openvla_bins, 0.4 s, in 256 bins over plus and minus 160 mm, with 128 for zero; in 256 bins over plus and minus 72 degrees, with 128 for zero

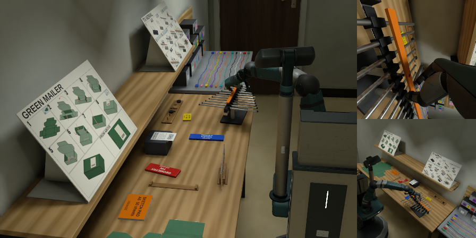R 302 -157 2164, 26 40 88, -95 -8 32, 3, tips 16 33 124, 16 58 125, 7 44 63. Base. Camera 1025, -7 -89 -45

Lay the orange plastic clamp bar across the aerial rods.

128 133 131 128 129 127 0 128 128 128 128 128 128 128 128 128 128 128 128
